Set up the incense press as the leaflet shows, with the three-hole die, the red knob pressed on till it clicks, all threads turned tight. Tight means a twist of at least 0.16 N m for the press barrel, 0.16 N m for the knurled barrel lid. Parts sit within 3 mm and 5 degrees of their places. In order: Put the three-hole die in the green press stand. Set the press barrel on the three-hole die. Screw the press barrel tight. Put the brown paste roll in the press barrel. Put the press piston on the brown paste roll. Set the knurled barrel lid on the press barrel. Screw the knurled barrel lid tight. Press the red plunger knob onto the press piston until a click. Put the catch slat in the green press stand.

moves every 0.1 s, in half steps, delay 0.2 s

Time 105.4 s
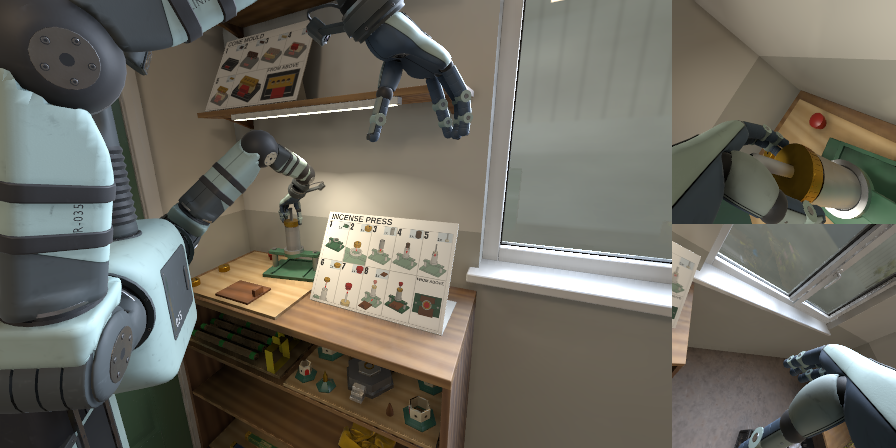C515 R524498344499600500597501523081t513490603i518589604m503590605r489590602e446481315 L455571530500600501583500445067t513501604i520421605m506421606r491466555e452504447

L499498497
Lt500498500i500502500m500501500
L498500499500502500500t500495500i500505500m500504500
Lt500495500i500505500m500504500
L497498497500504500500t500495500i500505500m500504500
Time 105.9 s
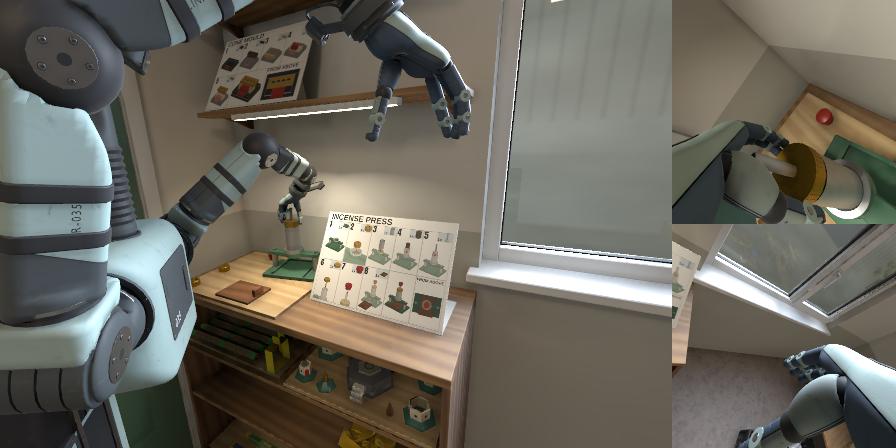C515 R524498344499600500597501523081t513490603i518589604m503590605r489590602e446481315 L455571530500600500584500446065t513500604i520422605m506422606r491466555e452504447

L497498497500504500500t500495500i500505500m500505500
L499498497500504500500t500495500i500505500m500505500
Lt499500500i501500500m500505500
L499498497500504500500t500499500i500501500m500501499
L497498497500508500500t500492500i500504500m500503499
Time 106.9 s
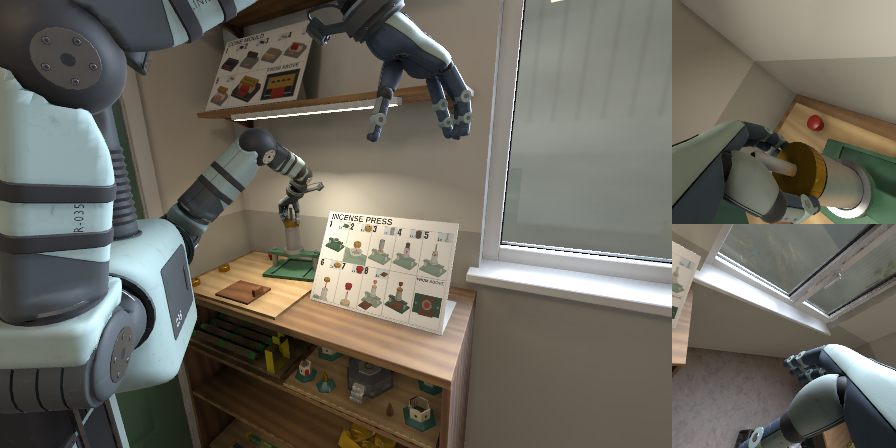C515 R524498344499600500597501523081t513490603i518589604m503590605r489590602e446481315 L455571530500600500570500429051t513492605i520428605m505430605r491466553e451501443

L497496501501604498500r500500498
L499496502501606498500t499482498r500500498
L499496502501606498500
L499496502501606498500r500499498
L499496502500606500500
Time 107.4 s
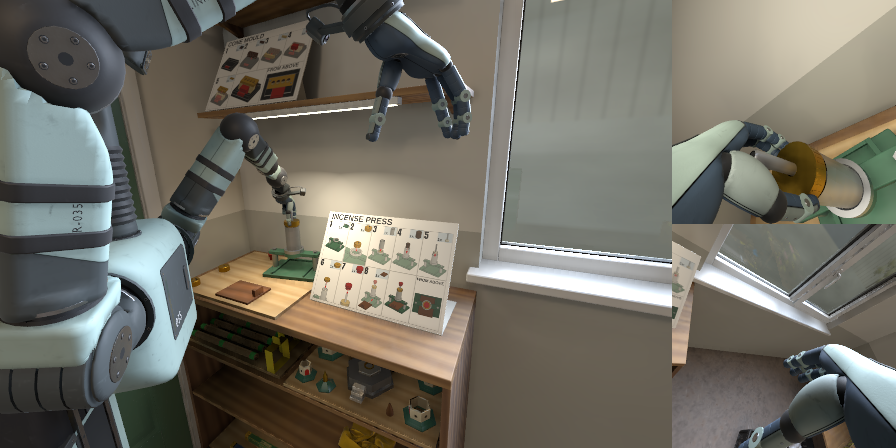C515 R524498344499600500597501523081t513490603i518589604m503590605r489590602e446481315 L454571531500600500476500403050t513492605i520428605m505430605r491466550e436490446

L498496499502606501500
L498496499503606499500t501480497m500509498r500499498
L498496499501606498500
L498496499500604500500
L500496500500600500500
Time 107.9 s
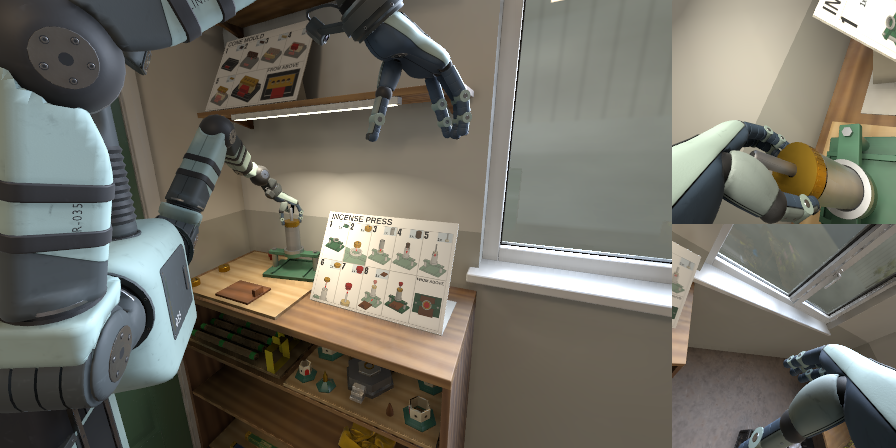C515 R524498344499600500597501523081t513490603i518589604m503590605r489590602e446481315 L455571531500600500406500465050t513492605i520429605m505430605r491464548e417495469

L501494498500596500500
L500496496502584501500
L497500490502568501500
L495498490502544501500
L495498492
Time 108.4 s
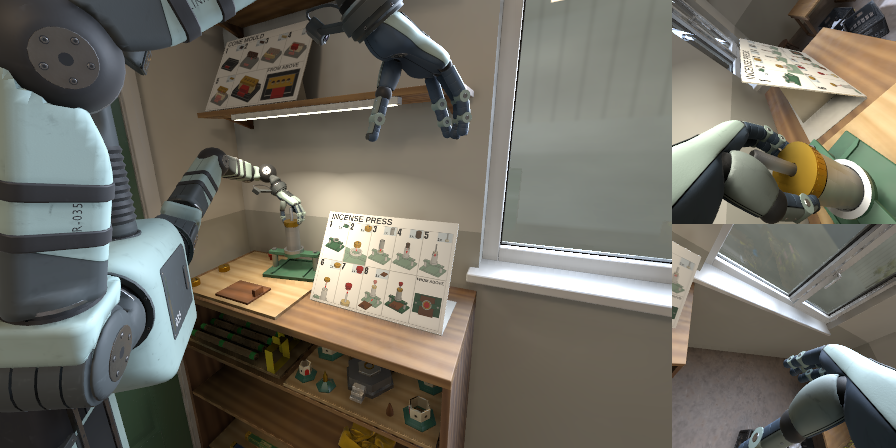C515 R524498345499600499597501523081t513490603i518589604m503590605r489590602e446481315 L456571531500600500412500547050t514492604i520429605m505430605r491464547e404519490

hold
hold
L497498497500500500500
hold
hold
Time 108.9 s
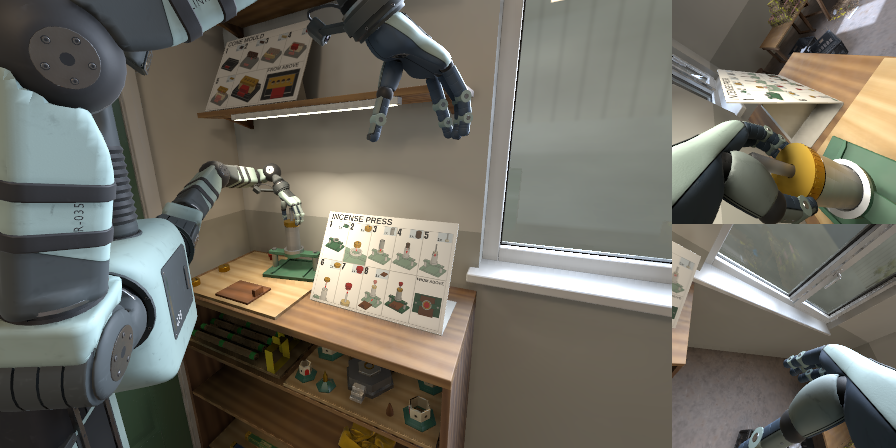C515 R524498344499600500597501523081t513490603i518589604m503590605r489590602e446481315 L456571531500600500419500559050t511492604i520429605m505430605r491464547e403522492

L496498494
hold
L497498497500500500500
hold
hold
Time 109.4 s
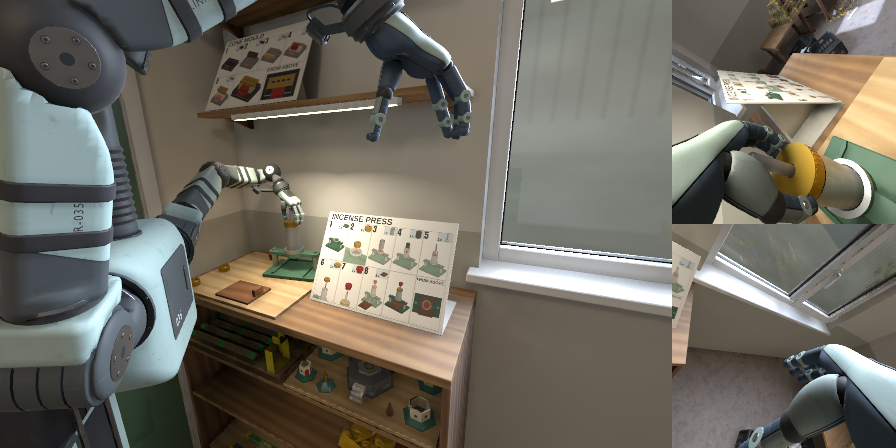C515 R524498344499600500597501523081t513490603i518589604m503590605r489590602e446481315 L456571531501600501420501560050t512492604i520429605m505430605r491464547e403522492

hold
L496498494499496504500t502488499i499507499m500506499
L494498493499494504500t500498500i500501500m500501500
L492498493497494503500t500501500i500499500m500499500
L489500494497492501500
L489500494499472502500t501501500e512456479
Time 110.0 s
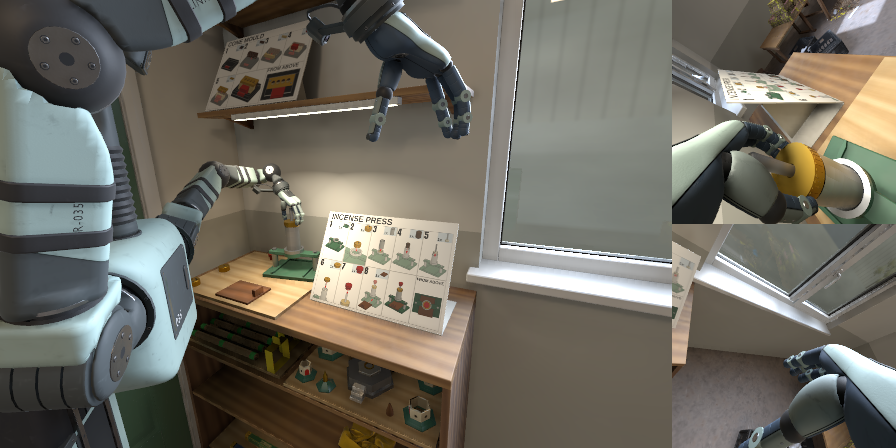C515 R524498344499600500597501523081t513490603i518589604m503590605r489590602e446481315 L455571531501600500419500558052t511493604i520428605m505428605r491464547e403522492

L489498494499448502500t501501500i500499500m500501500e526416452
L493496491497422501500t501504500i500497500m500498500e551394425
L498496493499404502500t501508500i500493500m500495500r500501503
L501496496501394503500t501506500m500495500r500501504
L503498497502392501500i500498500m500496500r500501504
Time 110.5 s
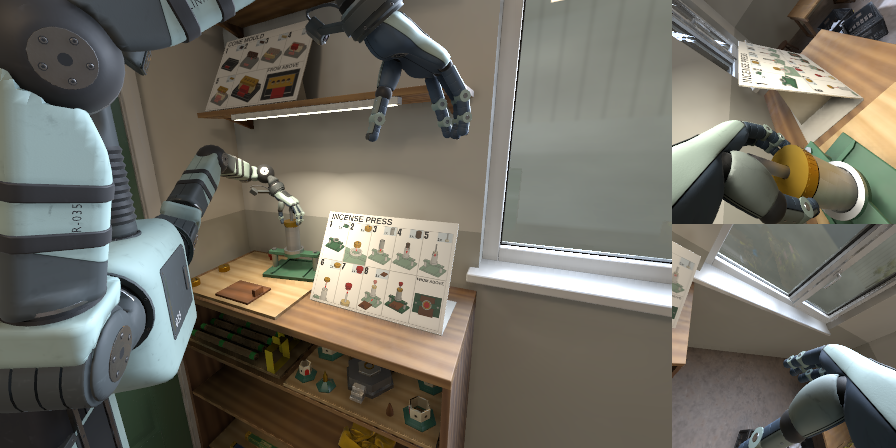C515 R524498344499600500597501523081t513490603i518589604m503590605r489590602e446481315 L454572530501600499404501528057t512494604i520425605m505424605r491464547e408507483

L505498498500392500500m501500500r500501505
L504498500500394500500m500501500
L504498500499396502500m500502500r500501503
L502498501499396502500
L504498501500394500500r500500501
